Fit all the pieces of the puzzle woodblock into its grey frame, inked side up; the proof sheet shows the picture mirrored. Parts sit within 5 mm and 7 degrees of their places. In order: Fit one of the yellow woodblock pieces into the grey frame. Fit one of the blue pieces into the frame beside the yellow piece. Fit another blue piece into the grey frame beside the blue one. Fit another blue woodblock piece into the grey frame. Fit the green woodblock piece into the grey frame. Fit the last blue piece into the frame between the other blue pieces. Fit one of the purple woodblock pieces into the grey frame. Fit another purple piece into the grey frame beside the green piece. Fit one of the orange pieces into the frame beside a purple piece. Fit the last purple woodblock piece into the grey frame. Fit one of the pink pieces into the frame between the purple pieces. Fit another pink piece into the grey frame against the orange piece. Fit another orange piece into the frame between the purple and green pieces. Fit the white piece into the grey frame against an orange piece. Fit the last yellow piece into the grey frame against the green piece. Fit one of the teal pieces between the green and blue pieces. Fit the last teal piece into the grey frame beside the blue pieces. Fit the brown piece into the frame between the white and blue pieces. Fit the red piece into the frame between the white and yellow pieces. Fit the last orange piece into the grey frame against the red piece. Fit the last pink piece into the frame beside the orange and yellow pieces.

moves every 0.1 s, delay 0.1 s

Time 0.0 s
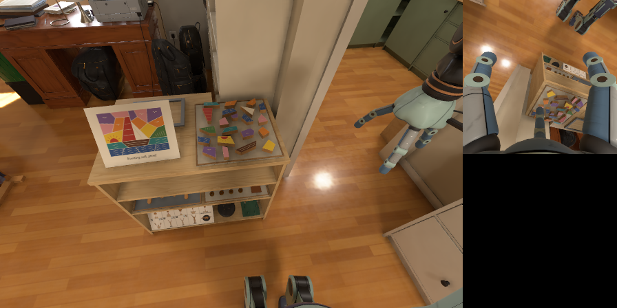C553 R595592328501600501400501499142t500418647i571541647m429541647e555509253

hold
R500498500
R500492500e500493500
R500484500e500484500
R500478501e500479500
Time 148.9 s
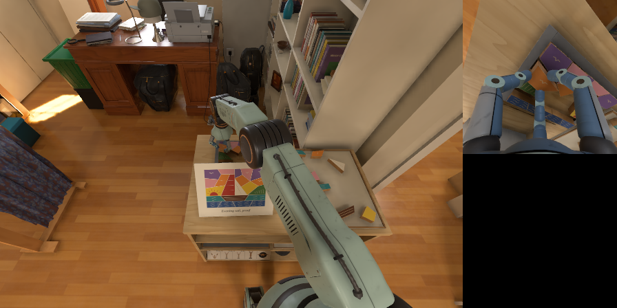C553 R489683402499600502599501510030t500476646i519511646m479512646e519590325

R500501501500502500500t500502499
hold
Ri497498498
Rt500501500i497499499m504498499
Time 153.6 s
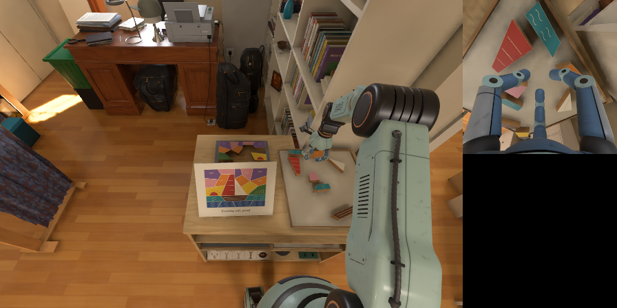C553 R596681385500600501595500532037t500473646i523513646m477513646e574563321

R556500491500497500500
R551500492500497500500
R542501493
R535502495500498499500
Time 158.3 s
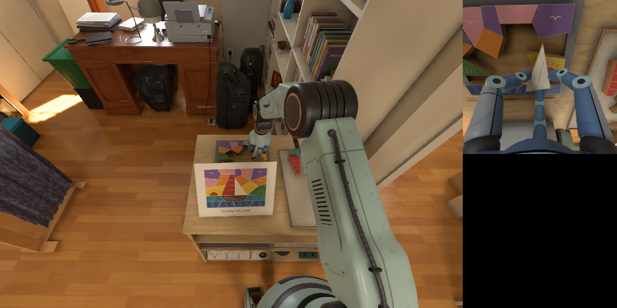C553 R527679390500600501584501445030t500477647i520512646m480511646e540562323

R463501504500510501500
R473504503500507501500
R482508502500505500500
R491509501500503500500
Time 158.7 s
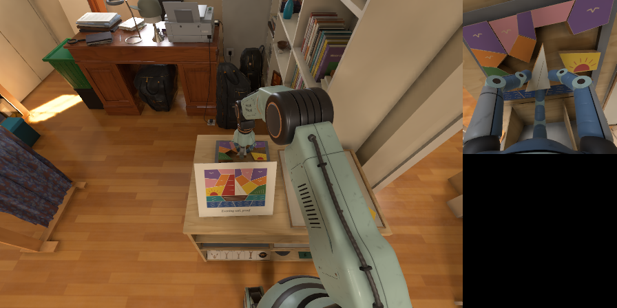C553 R512681391499600501575501434030t500477647i520512646m480511646e531566323

R497505500
hold
hold
hold
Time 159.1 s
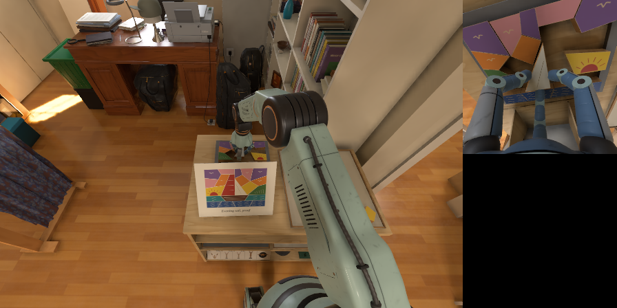C553 R511683391499600501574501432030t500477647i520512646m480511646e530569324

R500501500
R500502500500500501500
R500504499
R500505499
R500506500
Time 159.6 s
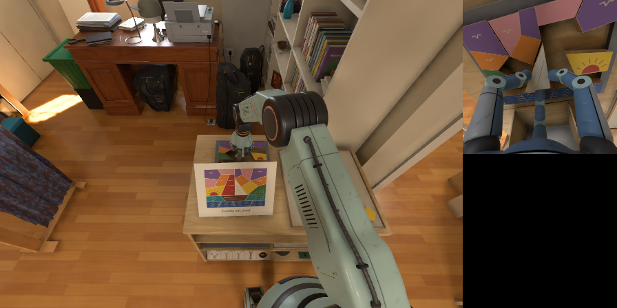C553 R511684391498600501574502432030t500477647i520512646m480511646e530569324

R500506500t500507497m507494497
R500505500
R500505500
R500506500
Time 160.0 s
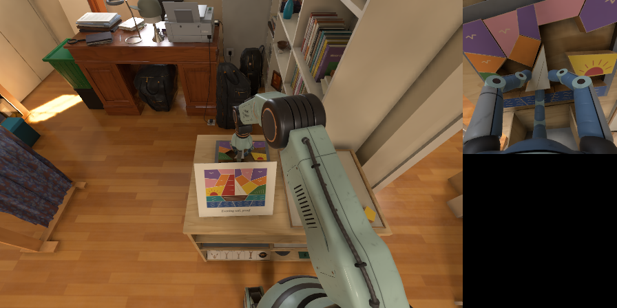C553 R511686391498600501574502432030t500477646i520512646m480511646e530571325

R500506500
R500505501
R499503501
R499502501
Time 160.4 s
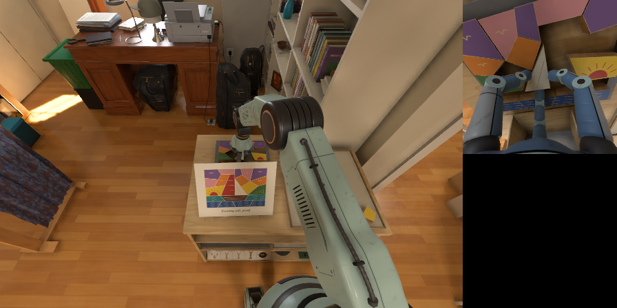C553 R511689391498600501574502432030t500477646i520512646m480511646e530573325

R499502501
R500502501
hold
R500501500
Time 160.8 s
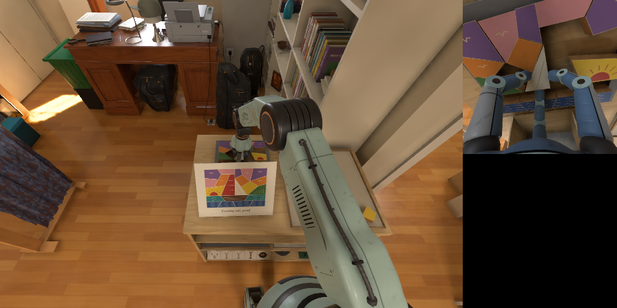C553 R510690392498600501574502432030t500477646i520512646m480511647e529574325

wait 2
Rt500505498i495496498m505497498
Rt500501500i499499500m501499500
Rt500498500i501501500m499501500
Rt500496500i503502500m497502500
Rt500493500i506503500m494504500
R500500500t500492500i508504500m492505500
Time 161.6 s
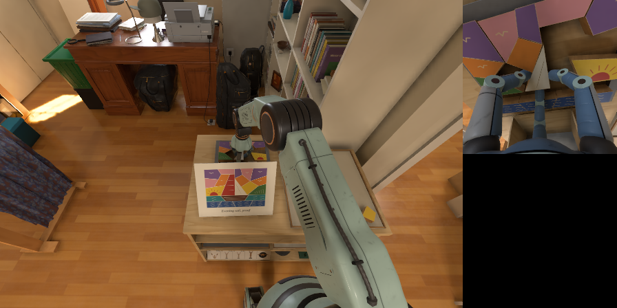C553 R510690392498600501574502432034t500474647i521513647m479512647e529574326

Rt500495500i506503500m494504500
Rm497502500
hold
hold
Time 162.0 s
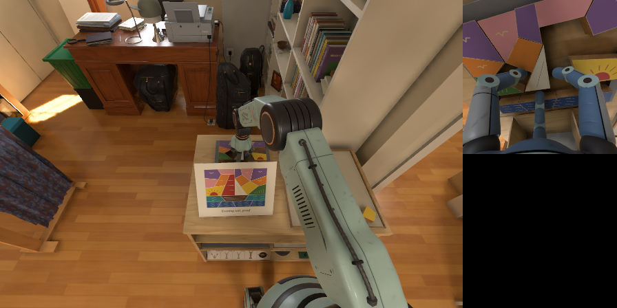C553 R510690392498600501574502432049t500467647i528516647m472516647e529574325

hold
R500499500
R500496500
R500487500
R504481498500497500500
R515480492501487500500
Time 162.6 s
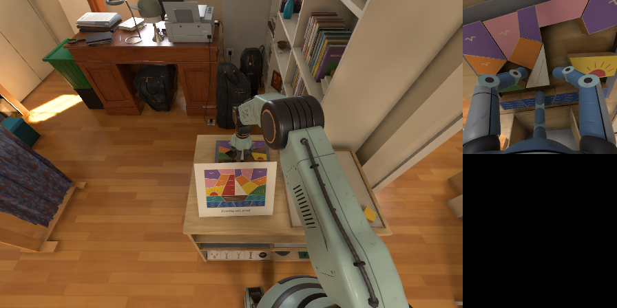C553 R511686392498600501574502433049t500467647i528516647m472516647e530572325

R528485485501476500500
R539491479500468500500
R545497475500463499500
R548500474500460499500
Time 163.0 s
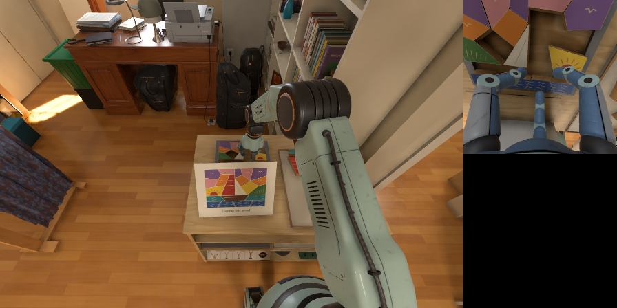C553 R524681384498600502594503466049t500468647i528516647m472516647e536561322

R548500474500459500500
R549499473500458500500
R548499474500459499500
R548500474500459499500
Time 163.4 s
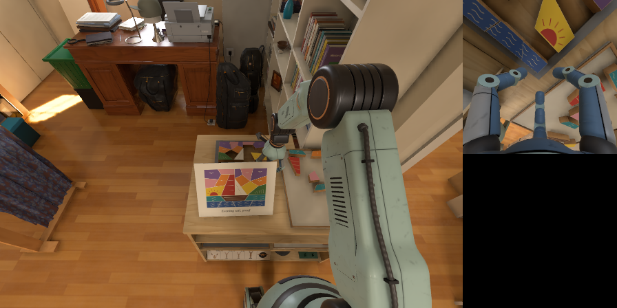C553 R545681372498600501596501527049t500468647i528516647m472516647e547551318

R547500474500459499500
R548499474500459499500
R549500473500458500500
R548500473500458500500
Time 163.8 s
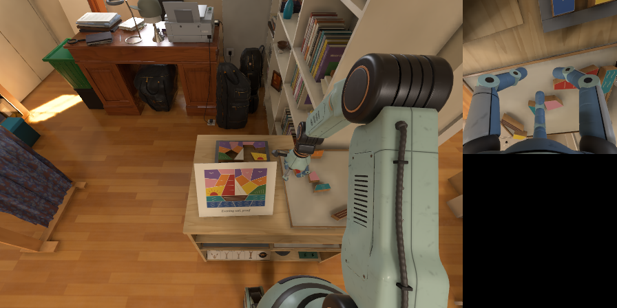C553 R566681361499600501563500578049t500468647i528516647m472516647e559546314

R548500474500459499500
R547500475500459499500
R547500474500459499500
R548500473500458499500
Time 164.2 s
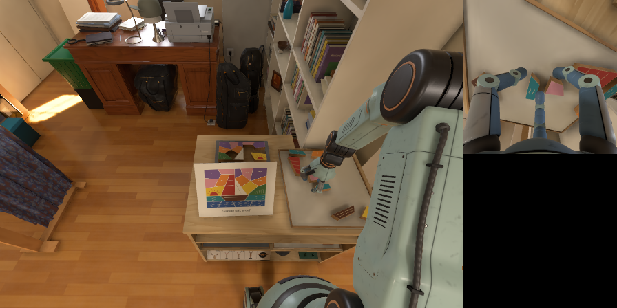C553 R587681349499600501505499600049t500468647i528516647m472516647e571543310

R549500474500458499500
R548500474500459499500
R548500474500459499500
R547500474500459499500
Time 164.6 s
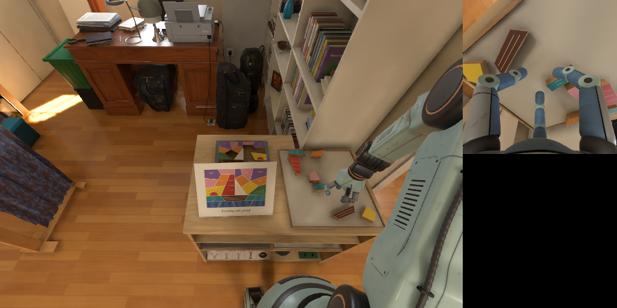C553 R609681337499600501446499584049t500468647i528516647m472516647e584542304

R545500475500461499500
R542500477500463499500
R537500480500468499500
R532501483500472499500
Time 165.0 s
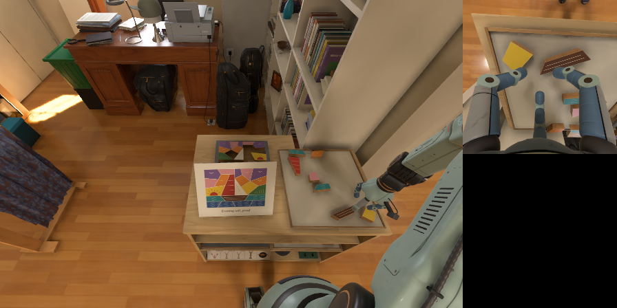C553 R628681326500600501409499541049t500468647i528516647m472516647e596543297

R525504486500478499500
R516509491500486500500
R509511496500493500500
hold
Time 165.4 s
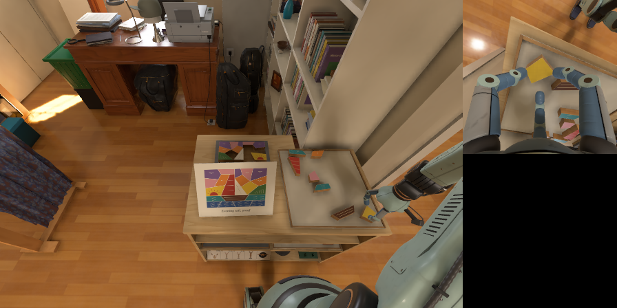C553 R637683321499600501401499514049t500468647i528516647m472516647e603545294

hold
hold
hold
R499506499
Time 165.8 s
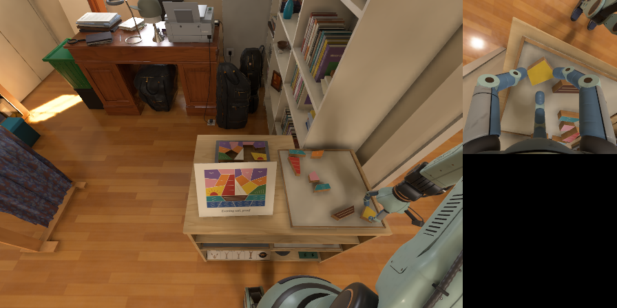C553 R638684321500600501401500513049t500468647i528516647m472516647e604546294

R499511499
R500512499
R500511500
R500510500
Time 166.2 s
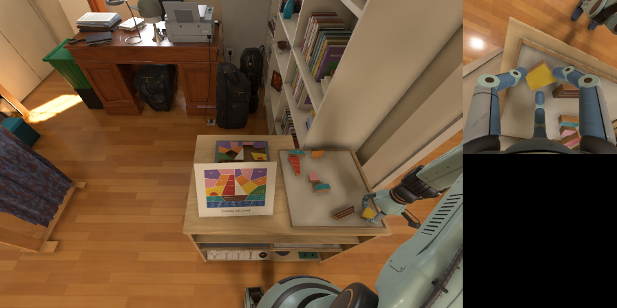C553 R638688321500600501401500513049t500468647i528516647m472516647e606549295

R500507500
R500504500
hold
hold
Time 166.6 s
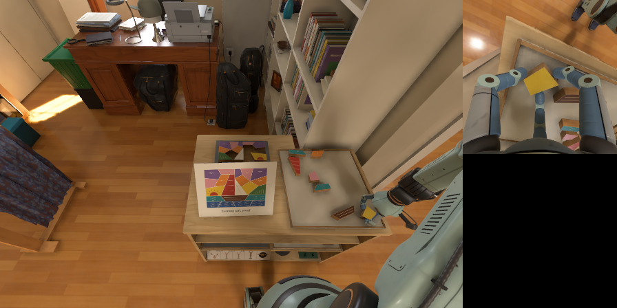C553 R638691321500600501401500513049t500468647i528516647m472516647e607551296

hold
Rt500505500i496498500m505497500
hold
Rt500505500i496498500
Rt500501500i499500500m501499500
Rt500504498i495497498m506497497
Rt500507497i491495497m510494496
R500495500
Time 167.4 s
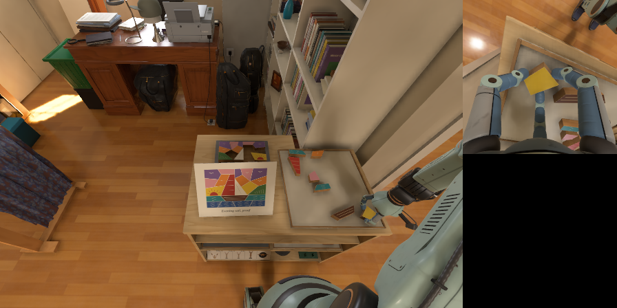C553 R638691321500600501401500513044t500470647i526515647m474515647e607551296

R500485500
R495477503500498500500
R485474508499495500500
R471479515499491500500
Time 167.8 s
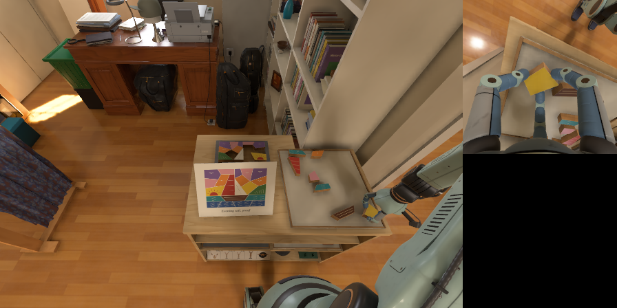C553 R637685321500600501401500512042t500471646i525514646m475515647e604547295

R458488523500487500500
R450497527500484500500
R448500529500483500500
R448500528500483500500t500507498i496498498m507492497
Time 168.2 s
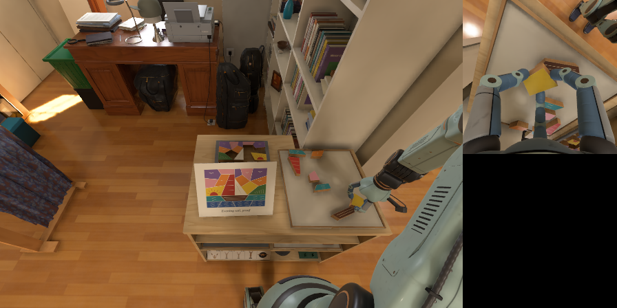C553 R620679330501600501400501494040t500471646i523513646m476516646e592541299

R448500528500483501500
R448500528500484501500i500500499m506490497
R448500528500484501500
R449500528501484501500
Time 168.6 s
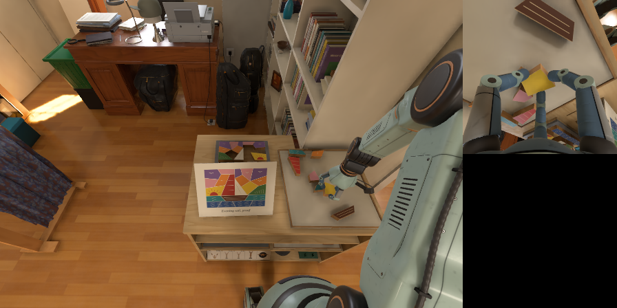C553 R597680343501600500405501469038t500471646i520512645m476516646e578541306

R448500529501483501500i500500501m506489497
R447500529500483500500
R448500528500484500500i497498499m506490497
R448500528501484501500
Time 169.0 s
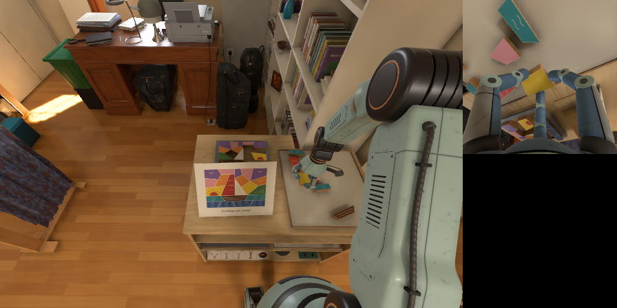C553 R574679356501600500416501446039t500471646i521512645m475515647e564543312

R448500528501483501500
R448501528500483501500i499500500
R448501528500484501500
R448500528501484501500
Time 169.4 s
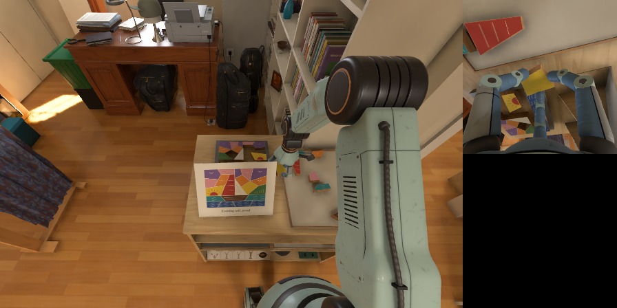C553 R551680368500600500432501426038t500471646i519511644m475515647e551548316

R448500528501483500500
R449501528500483500500
R449501528500484501500
R451500527501485501500
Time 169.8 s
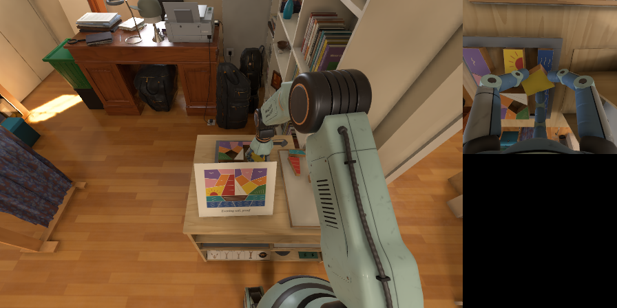C553 R528680381501600500453501412038t500471646i520512645m475515647e538556320

R455500524501486501500
R461501521500487501500
R468501518500490500500
R476504514501493500500
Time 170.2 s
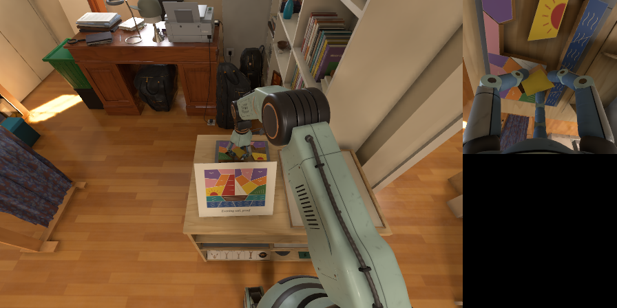C553 R508680392500600500473500404038t500471646i520512645m475515647e528568323

R484508508501495501500
R493509503
R498505501
hold
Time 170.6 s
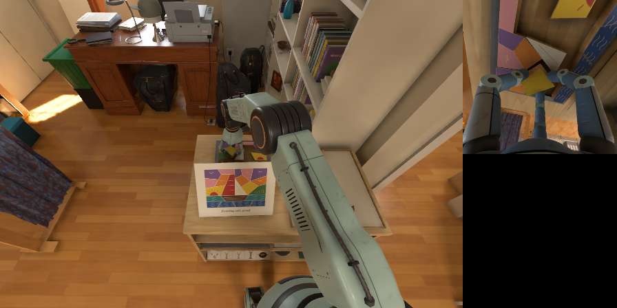C553 R501682396500600500481500402038t500471646i520512645m475515647e524576325

hold
R500500500500499500500
R501500500t500506498i501500500m505492497
R502501499500499500500t500505499i502500501m505493498
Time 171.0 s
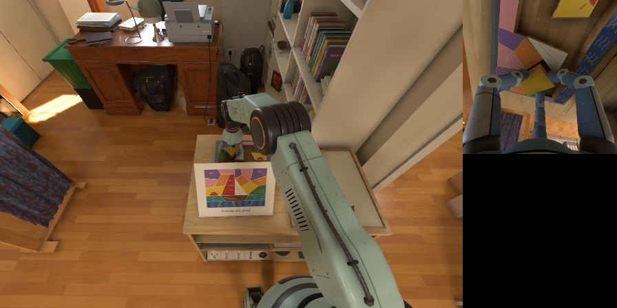C553 R501683396499600501482501402038t500471646i520512645m475515647e524576325

R503501498499498500500i502501501
R503502498499498500500t500504499i501500500m505494498
R502503499m504495498
R501504500
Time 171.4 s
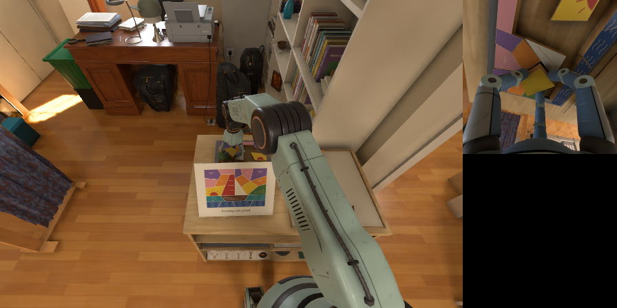C553 R502683395499600500484500401040t500470647i521512645m475515647e525576325

R500504500
R500504500i500501500
R500504500
R500504500
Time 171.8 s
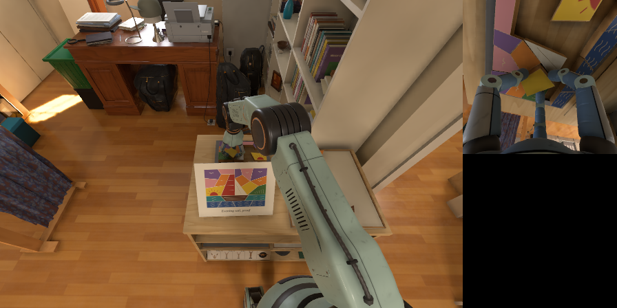C553 R502685395499600500484500401040t500470647i521512645m475515647e525577325

R500503500
R500502500
hold
hold
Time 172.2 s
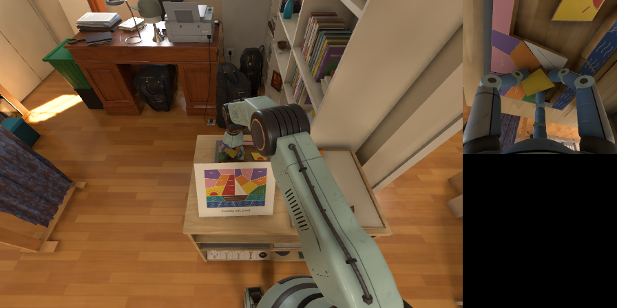C553 R502686395500600500484500401040t500470647i521513645m475515647e525578325

hold
Rt500502499m502497499
Rt500501500m501500500
Rt500498500i502501500m498501500
Rt500496500i503502500m497502500
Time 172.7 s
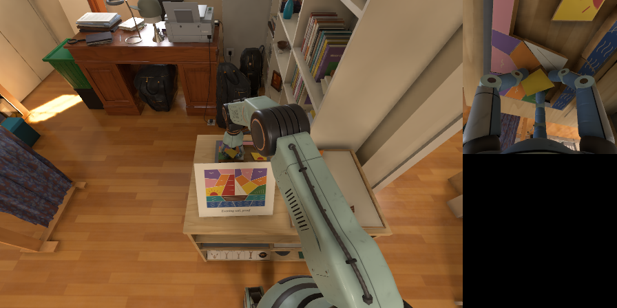C553 R502686395499600500484500401041t500470647i521513645m475516647e525578325

Rt500497500i503502500
Ri503502500m498500500
Ri504502501
hold
R500499500
Ri502501501
